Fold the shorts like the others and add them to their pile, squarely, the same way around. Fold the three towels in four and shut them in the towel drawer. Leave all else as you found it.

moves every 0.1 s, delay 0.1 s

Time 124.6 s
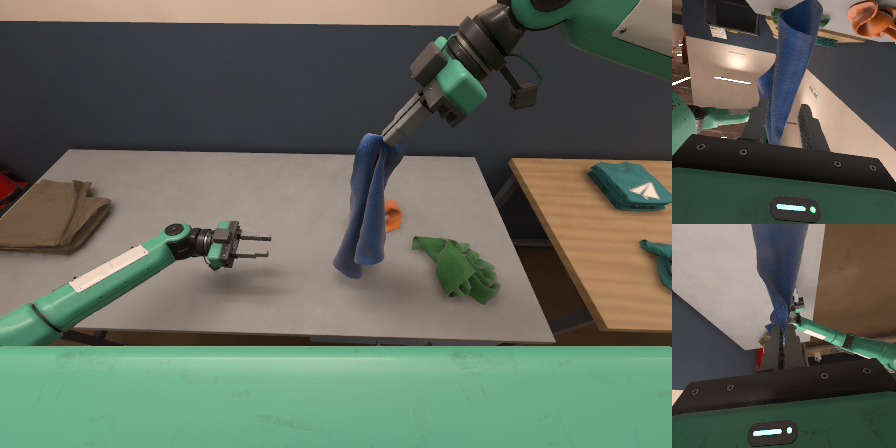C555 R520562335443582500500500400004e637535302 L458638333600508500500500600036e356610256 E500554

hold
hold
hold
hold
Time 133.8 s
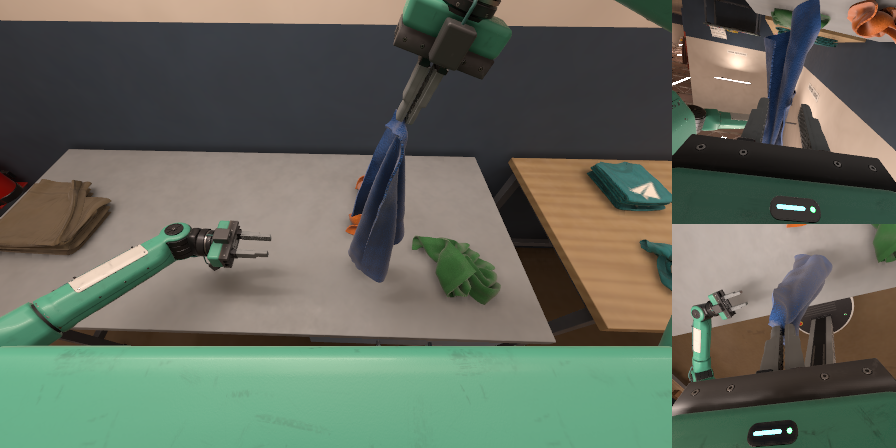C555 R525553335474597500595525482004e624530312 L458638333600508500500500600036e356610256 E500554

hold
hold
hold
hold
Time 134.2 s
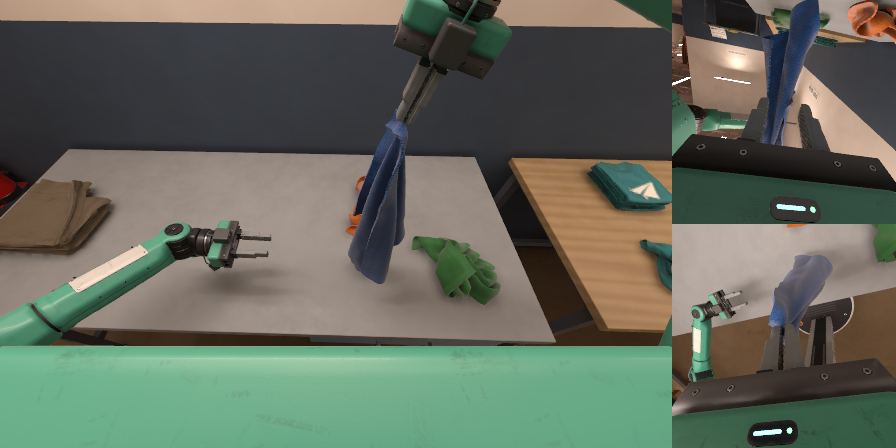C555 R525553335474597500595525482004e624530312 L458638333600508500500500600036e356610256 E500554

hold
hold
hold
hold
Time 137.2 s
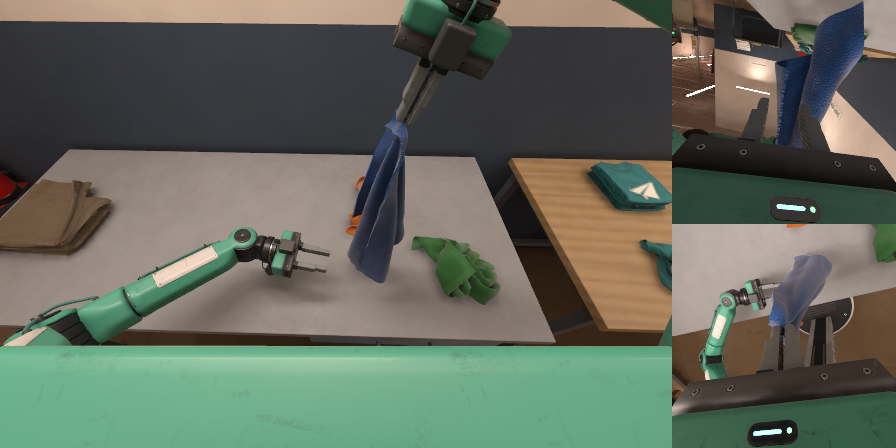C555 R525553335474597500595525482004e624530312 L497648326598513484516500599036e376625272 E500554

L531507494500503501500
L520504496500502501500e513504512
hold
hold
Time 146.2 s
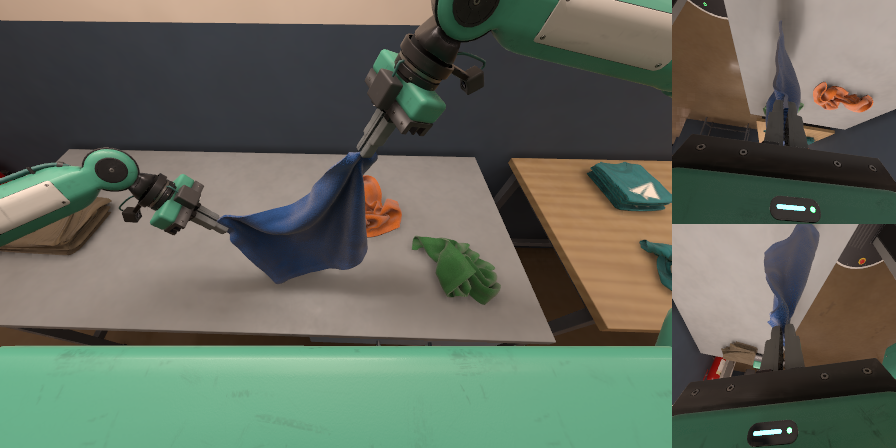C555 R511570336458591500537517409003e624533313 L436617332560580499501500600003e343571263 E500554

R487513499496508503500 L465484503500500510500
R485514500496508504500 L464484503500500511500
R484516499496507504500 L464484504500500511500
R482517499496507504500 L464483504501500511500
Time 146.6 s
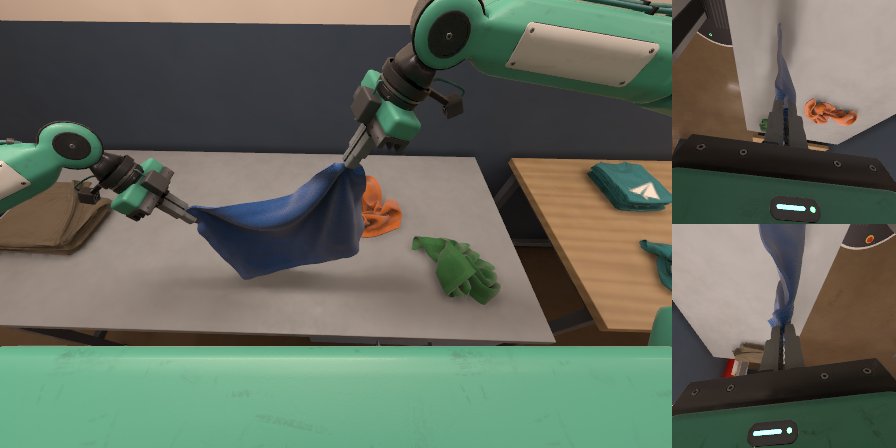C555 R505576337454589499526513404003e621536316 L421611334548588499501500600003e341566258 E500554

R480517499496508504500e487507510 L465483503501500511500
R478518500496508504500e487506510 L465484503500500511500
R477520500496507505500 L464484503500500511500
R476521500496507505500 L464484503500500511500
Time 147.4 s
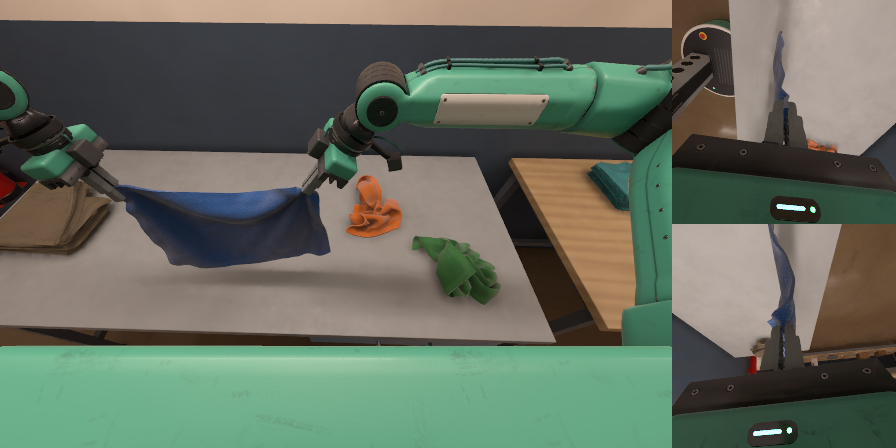C555 R484594337444583499503501400003e609545325 L389597337518598500501500600003e340561255 E500554

R496503498500502501500 L494495500e500500501
hold
R502498499
R501499499
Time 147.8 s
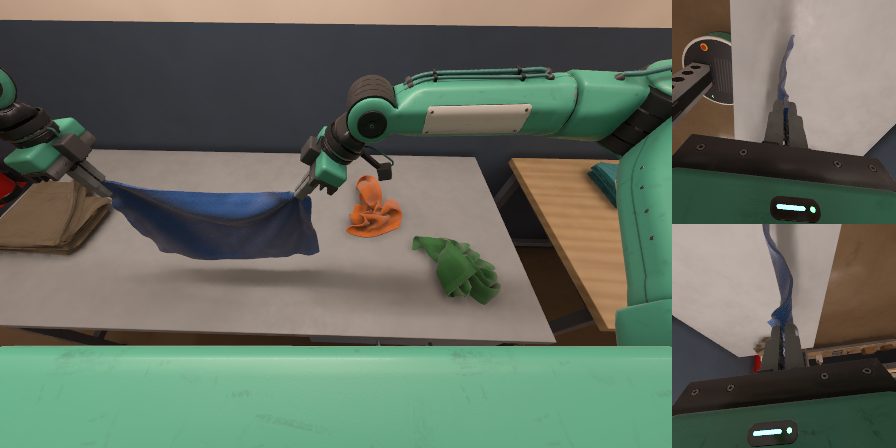C555 R482596337443582500500500400003e606546327 L385596338514599500500500600003e340560255 E500554

hold
hold
L501499498
hold
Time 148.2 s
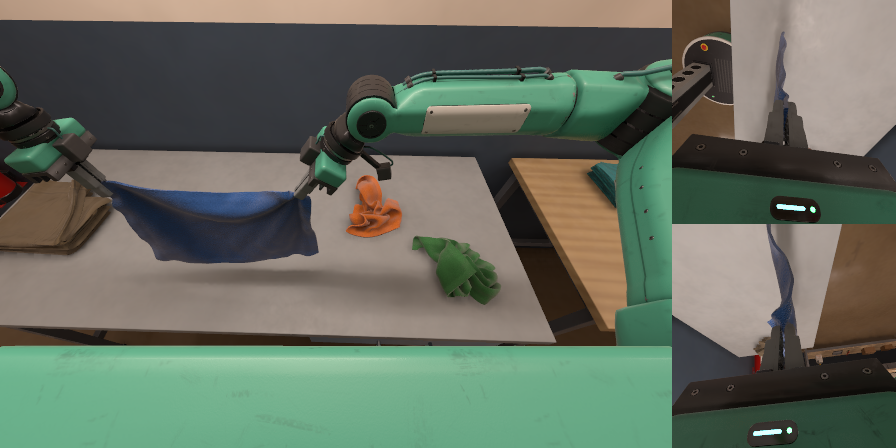C555 R482596337443582500500500400003e606546327 L385596338514599500500500600003e341560255 E500554

hold
hold
hold
hold
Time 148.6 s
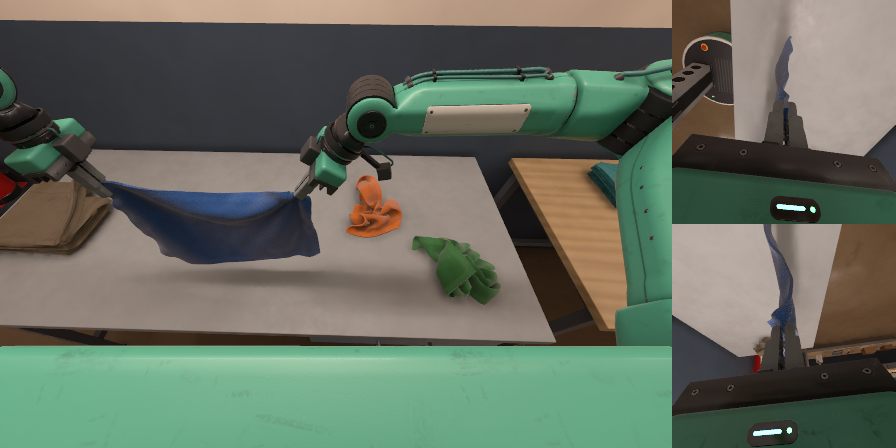C555 R482596337443582500500501400003e606546327 L385596338514599500500500600003e340560254 E500554

hold
hold
hold
hold
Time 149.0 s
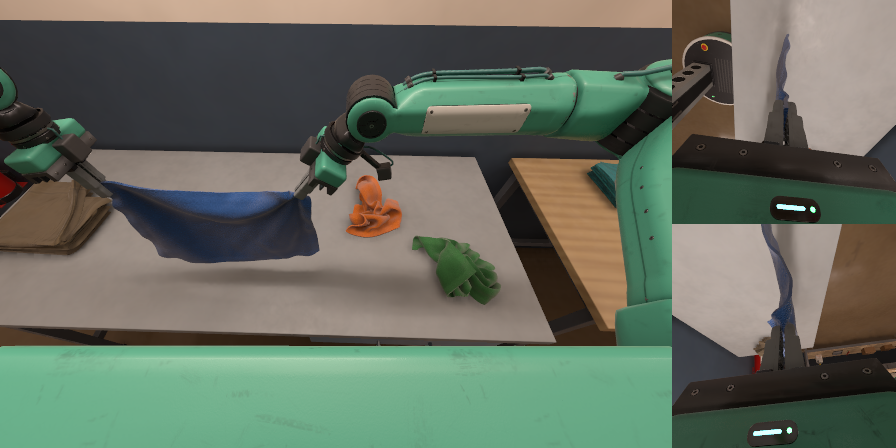C555 R482596337443582500500501400003e606546327 L385596338514599500500500600003e340560254 E500554

hold
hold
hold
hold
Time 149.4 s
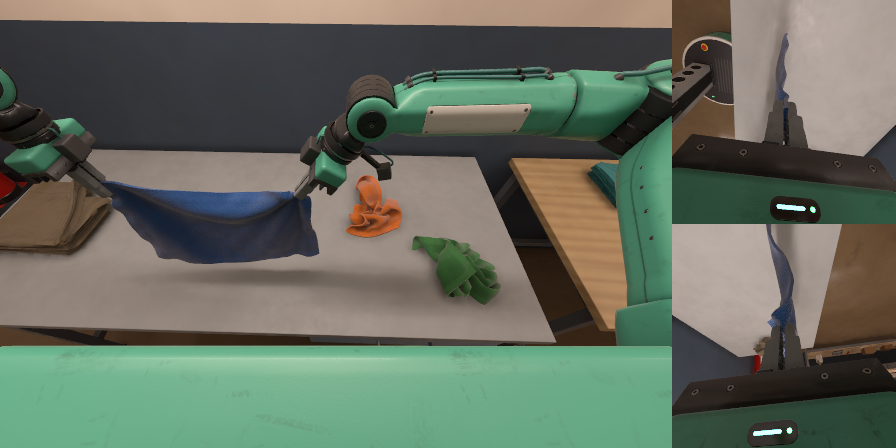C555 R482596337443582500500501400003e606546327 L385596338514599500500500600003e340560254 E500554

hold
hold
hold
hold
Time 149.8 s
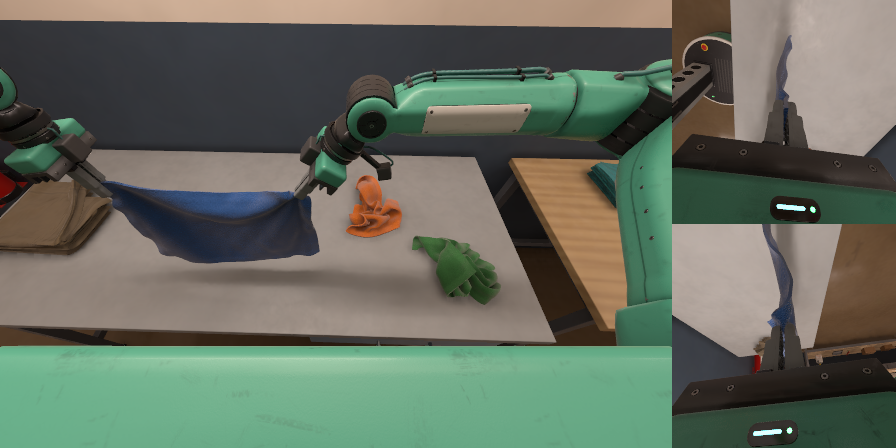C555 R482596337443582500500501400003e606546327 L385596338514599500500500600003e340560254 E500554

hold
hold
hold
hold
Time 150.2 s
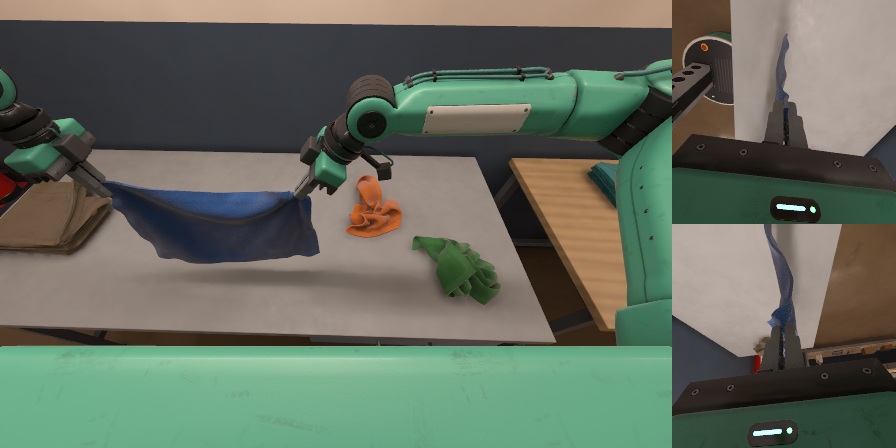C555 R482596337443582500500501400003e606546327 L385596338514599500500500600003e340560254 E500554

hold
R502505506500500499500 L497503506
R502511512 L494507512501500502500
R502514515499500498500e495506503 L493509515501500503500
R502514515e494505503 L494509515500500503500
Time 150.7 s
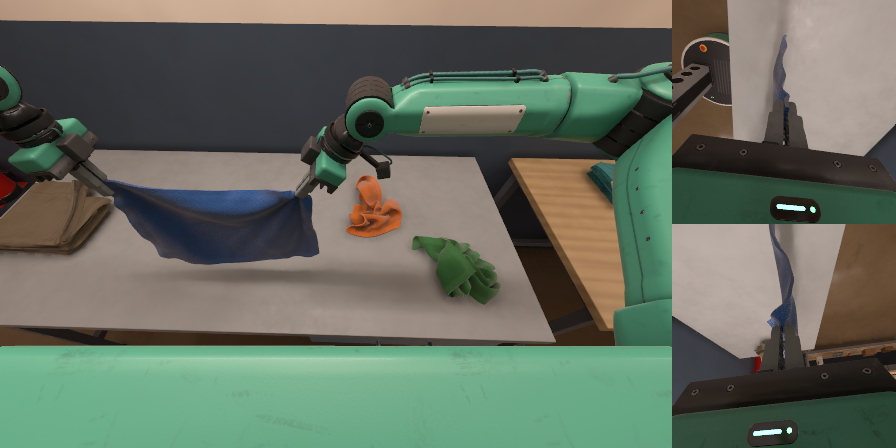C555 R482598340443582500500501400003e605548328 L384597340513599500500500600003e341560257 E500554

R502513514500500498500 L494510514500500502500
R502514512 L496511512501500502500
R502514511500501498500 L497511512501500503500
R502515512 L498512512501500503500
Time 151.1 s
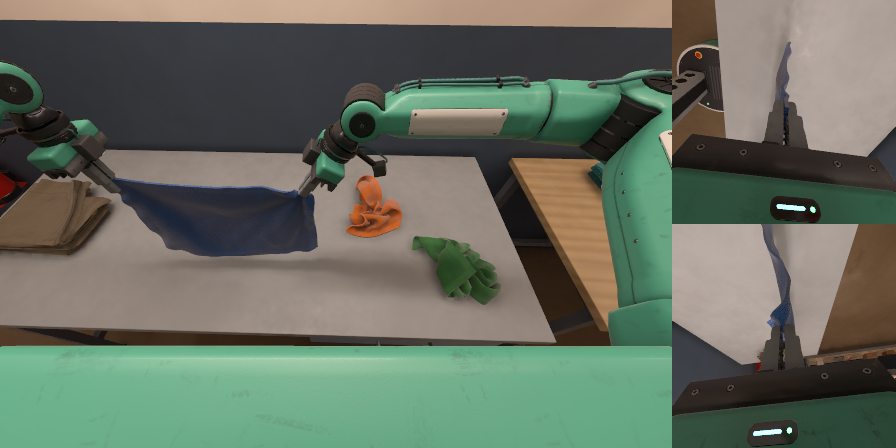C555 R482605347446584499500500400003e602551329 L381603347509600500500500600003e342563262 E500554

R501516513500500499500 L499514512
R501516512 L501515512
R501516511 L501515512
R502517510 L501516511
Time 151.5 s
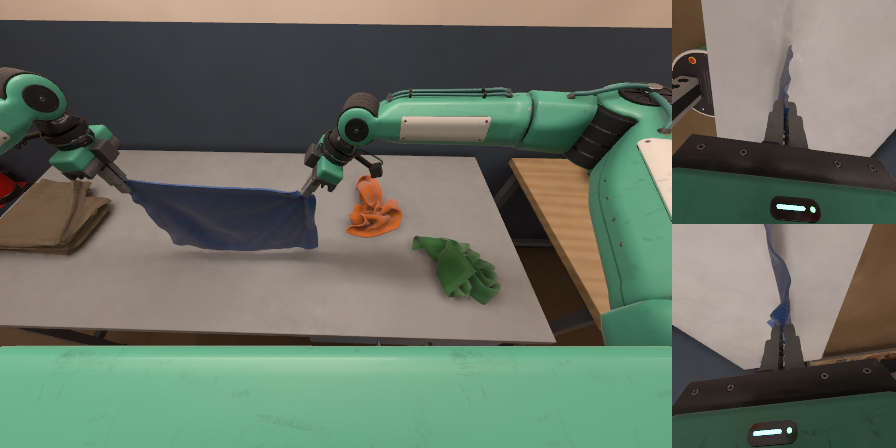C555 R482612352447585499500499400003e601555329 L380609352507600500501500600003e344565266 E500554

R502516507 L501516506
R501516502e497508501 L501516501
R501515494e497504501 L501514494
R501514488 L501514488
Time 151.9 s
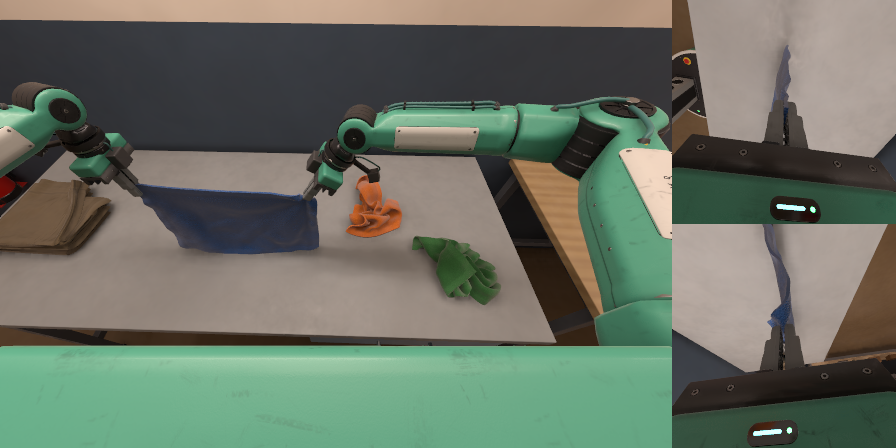C555 R482619356447585499500499400003e600559330 L380616356507600500501500600003e344567268 E500554

R501513483 L501513483
R502513481 L501512481
R502512480 L501512481
R501512482 L501511482
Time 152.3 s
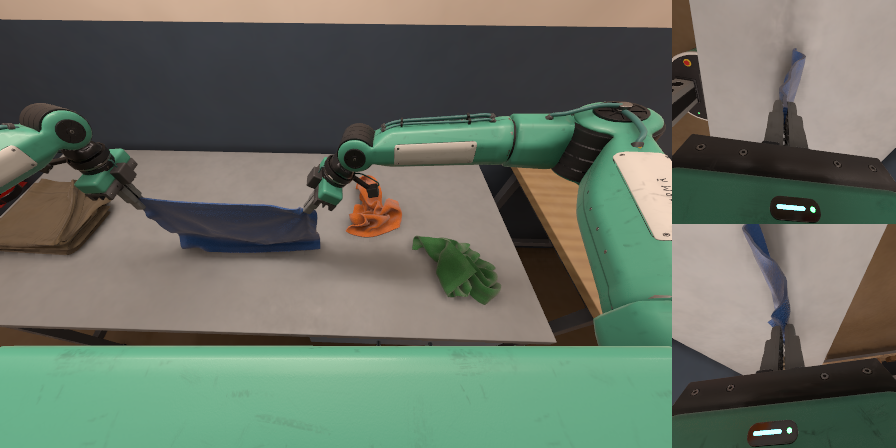C555 R482626349447585500500499400003e601562329 L380623349507600501500499600003e342567261 E500554

R501512482 L501511481
R501511482 L501510482
R501510482 L501510481
R501510481 L501509481
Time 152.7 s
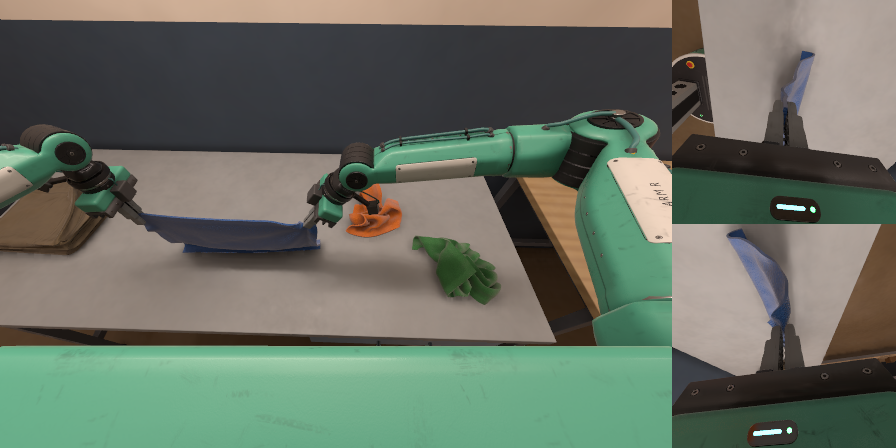C555 R482631343447585500500499400003e601564329 L380628343507600501501499600003e341566256 E500554

R501510481e499504500 L501509481
R501509481e500503500 L501509481
R501509481 L500510481
R501510481 L501510481
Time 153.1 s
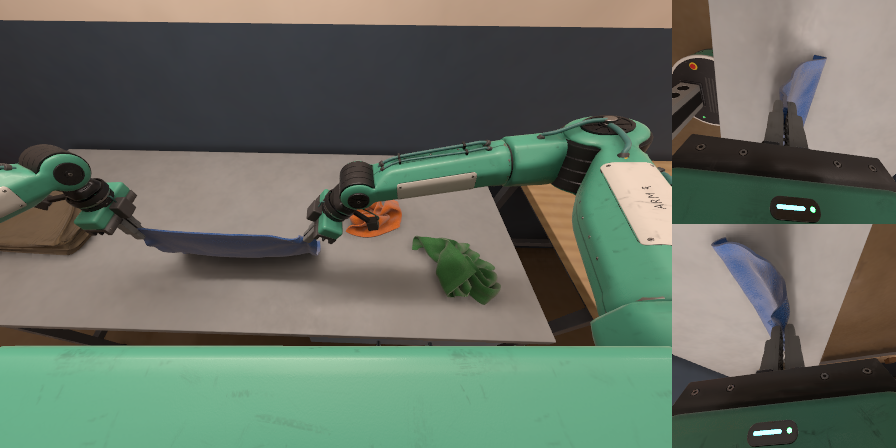C555 R482636335447585500500499400003e601566329 L380633335507600501501499600003e340563250 E500554

R501510481 L501509481
R501510481 L501509482
R501510481 L501509482
R501510481 L501510481
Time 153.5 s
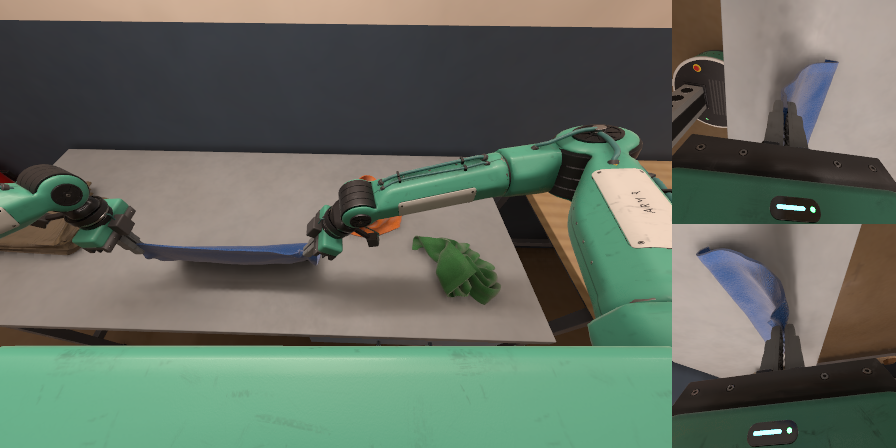C555 R482640327447585499500499400003e601570329 L380637328507600501501499600003e339560245 E500554

R502510482 L501509481
R502510481 L501509481
R501510482 L501509481
R501510481e497510499 L501509481
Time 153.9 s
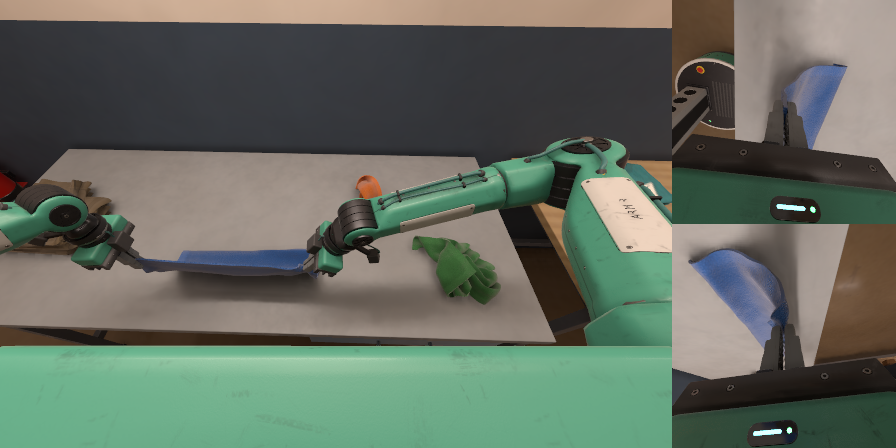C555 R482645320447585499500499400003e601575328 L380642320507600501501499600003e339557240 E500554

R501510481e497510499 L500509481
R501509481 L501509482
R501509481 L501510481
R501509483 L501509482
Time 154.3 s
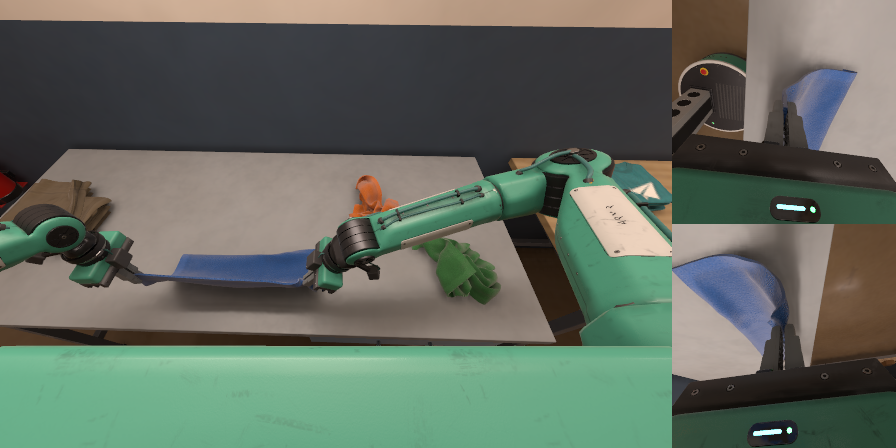C555 R482650312447585499500499400003e600579327 L380647312507600500501499600003e339554236 E500554

R501506489 L500504489500499500500
R501501495
L501499499
hold
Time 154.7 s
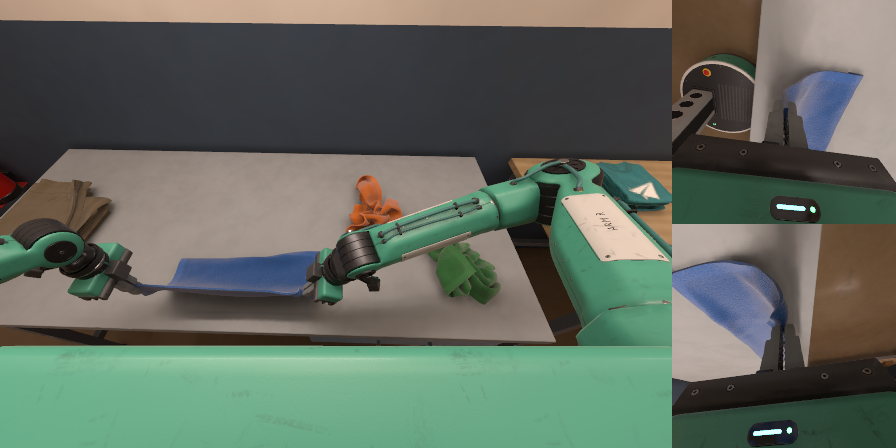C555 R482652308447585499500499400003e599583327 L380649308507600500500500600003e339552234 E500554

hold
hold
L502498499
R502499499
hold
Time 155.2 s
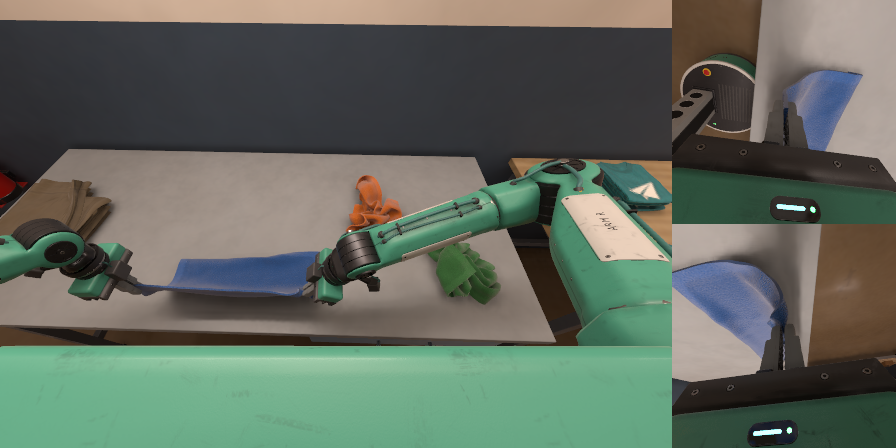C555 R482652308447585499500499400003e600583326 L380649308507600500500500600003e339552234 E500554

hold
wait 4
R501503507 L501502506496500500500
R500506515 L501505513493500500500
R500508519501500500500 L500507517492500500500
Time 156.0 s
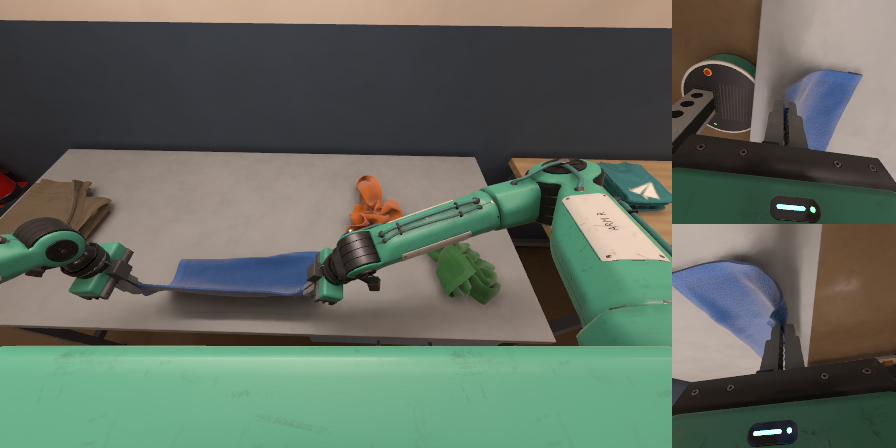C554 R482653309447585499500499400003e600583327 L380650309507600498500502600003e339554236 E500554

R500508518 L499507516492500501500
R500508516 L500507514491500501500
R501508515 L501508513492500501500
R501509516e497497502 L501509514492500501500
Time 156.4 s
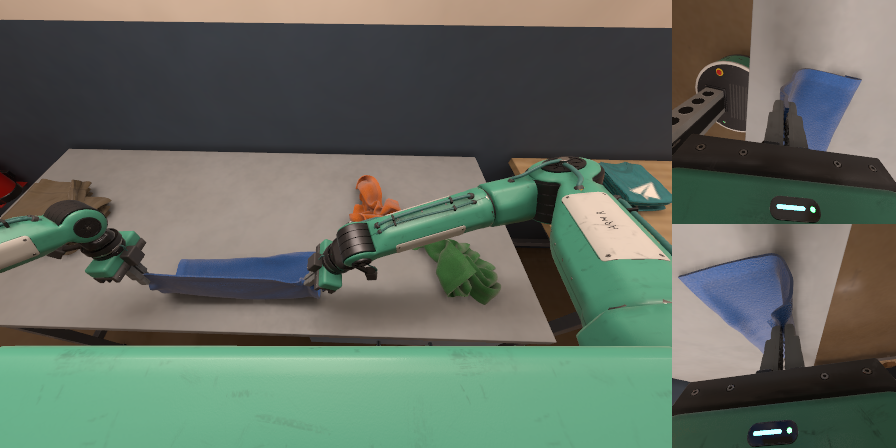C555 R482657318447585500500500400003e599583327 L380654317507598484500516599003e340565248 E500554

R501509516e496497502 L500509514492500500500
R500509515e496499502 L500510514492500500500
R501510514e496500501 L501511513493500501500e508516527
R501510514e496502501 L501512513493500501500
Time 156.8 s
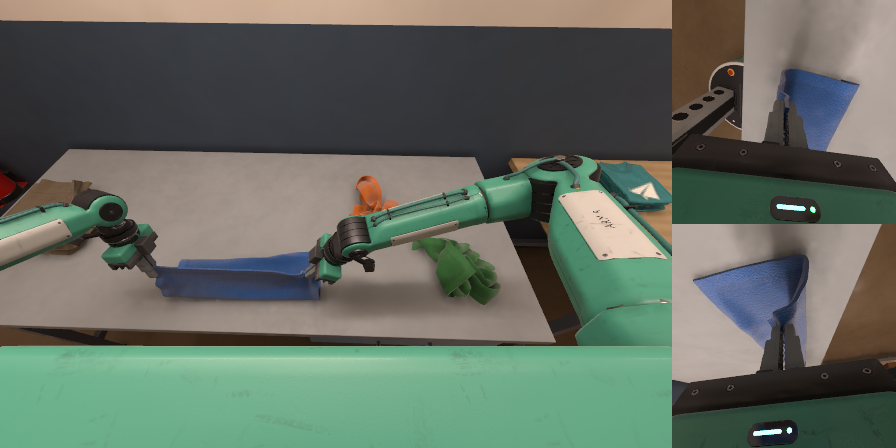C555 R482662325447585500500500400003e598582327 L380659323507596473500527596003e343573259 E500554

R501510514e496502501 L500511513492500500500
R501511513e495503501 L501512511492500500500
R501511513e496502501 L501512512493500501500
R501511512e495503501 L500512511493500501500
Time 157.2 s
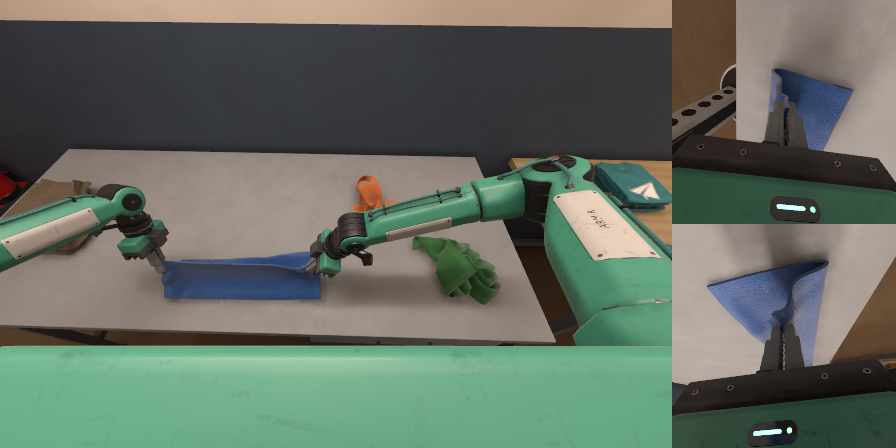C555 R482667331447585500500500400003e596583327 L380664329507592462500538592003e347580269 E500554

R501511512e495503501 L500512511493500500500
R500511512e494503501 L501513510494500500500
R500512511e493504501 L501514510494501501500
R501512510e494504501 L500514510494501501500
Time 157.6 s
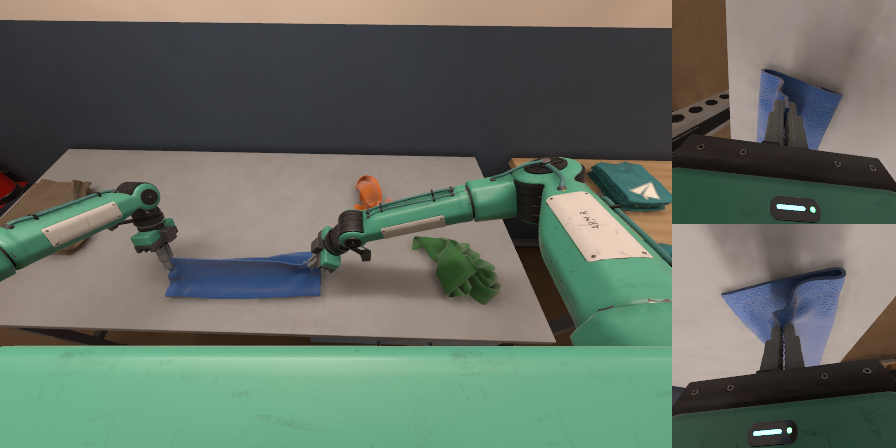C555 R482671336447585500500500400003e594584328 L380670333508588454500546589003e351585276 E500554

R501513510e494506500 L500514510494500501500
R501513510e493507500 L500514510494500501500
R501512509e494506500 L501513509494500500500
R501507506e496504500 L501508504496500500500
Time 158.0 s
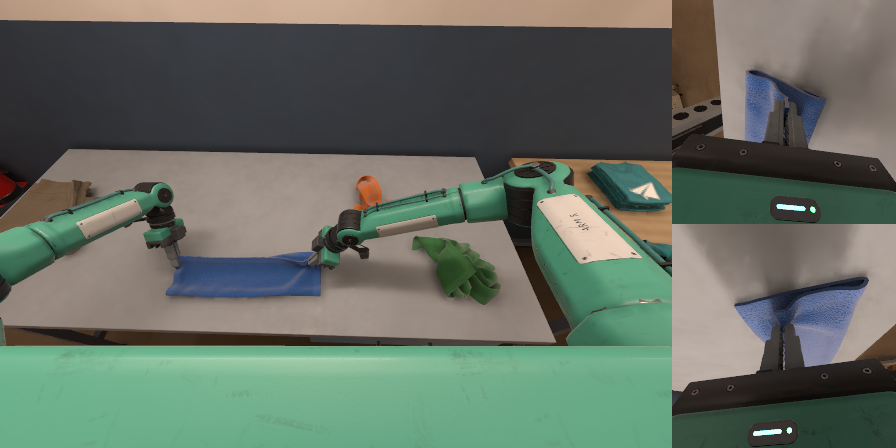C555 R481677341447585500500500400003e592587328 L379676338507584446500554584003e358591285 E500554

Re498502500
hold
hold
hold
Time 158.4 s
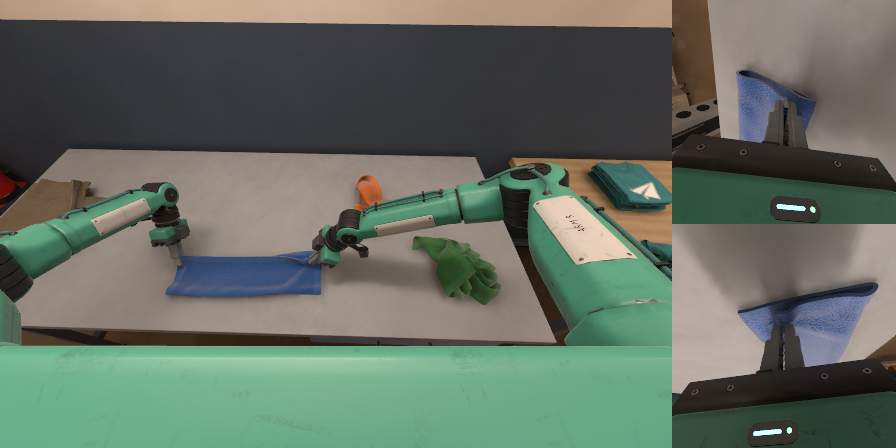C555 R481679343447585500500500400003e591587328 L379679339507582443500557582003e361593287 E500554

R501499499500500501540 L501499500500500500522
R501499499500500501540
R501499499500500500538
hold
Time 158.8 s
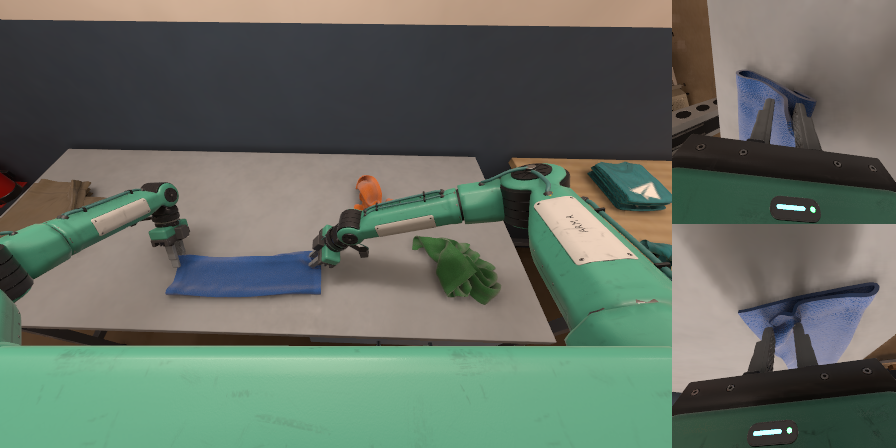C555 R482679343447585500500500400033e591588327 L379679339507582443500557582025e361593287 E500554

hold
hold
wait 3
R507490500 L498490512501500500500
R513482501 L495481523503500500500
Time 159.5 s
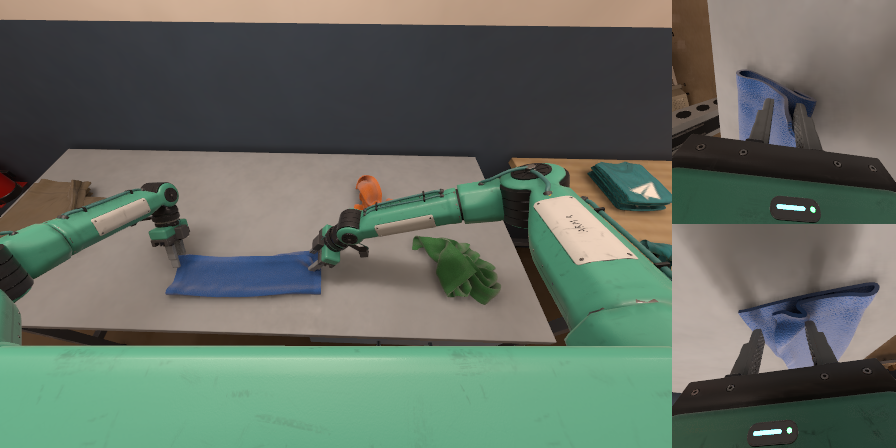C555 R482678343447585500500500400050e592587328 L379678339507582443500557582025e362592289 E500554

R517477501 L495476523504500500500
R518477500500500499500e514482500 L497476516504500500500
R518476498500500496500e511477502 L499476508508500500500
R518476497500500493500 L500476503511500500500
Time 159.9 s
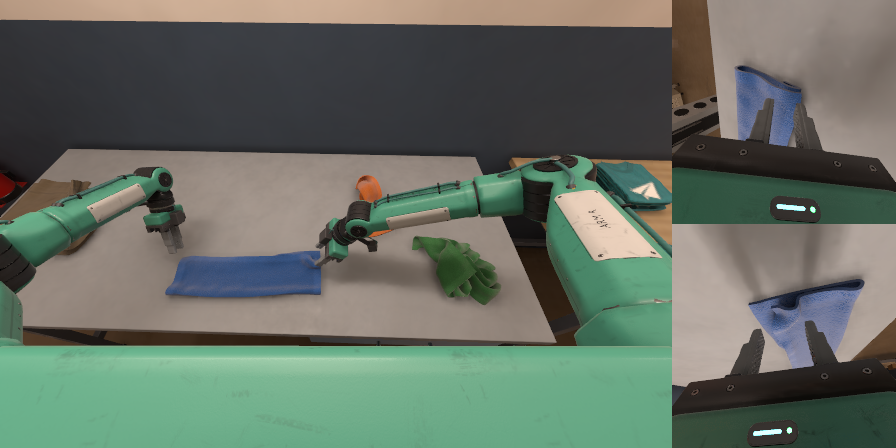C555 R488669343448585500500500400050e599578327 L377669349507585448500552585025e360588289 E500554

R519475494500500491500 L501475499513500500500e481482480
R520474493500500490500 L502474498513500500500
R521474492500500490500 L504473495513500500500
R519475491500500491500 L505475493512500500500
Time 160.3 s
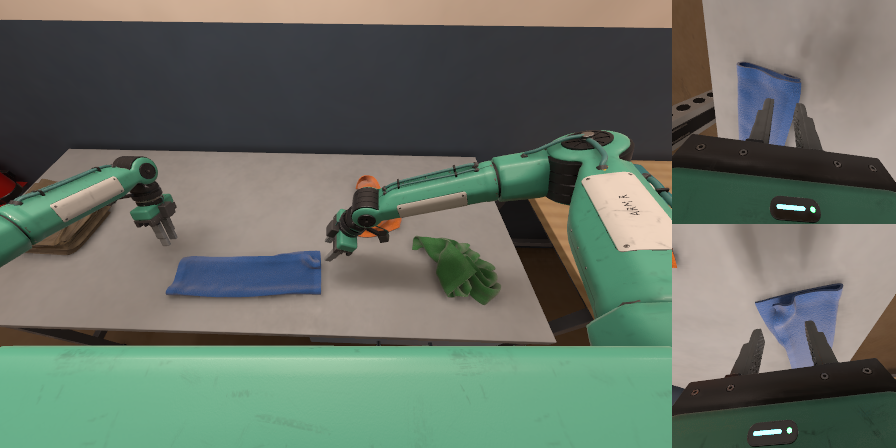C555 R496660342458591501500501400050e602570328 L377660349507593463500537593025e354582282 E500554

R512484494 L504483494508500500500
R505494497
L501499500
hold
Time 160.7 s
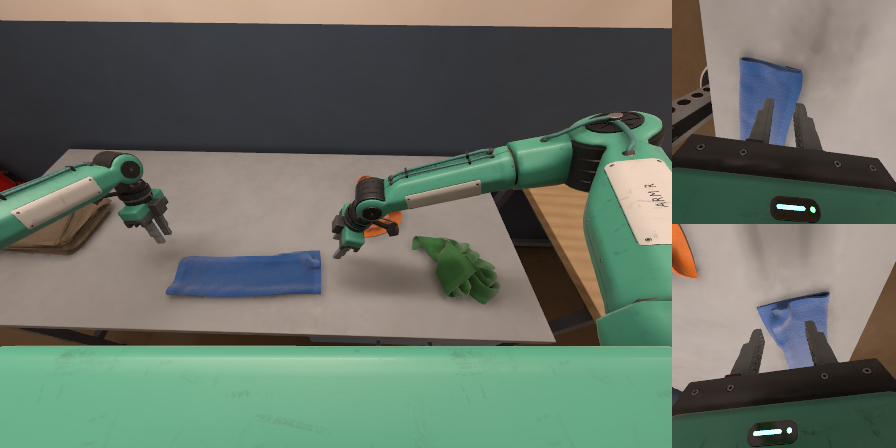C555 R501653340465594501500501400050e604563328 L378653348506597475500525597025e349578275 E500554

hold
hold
hold
R500499499
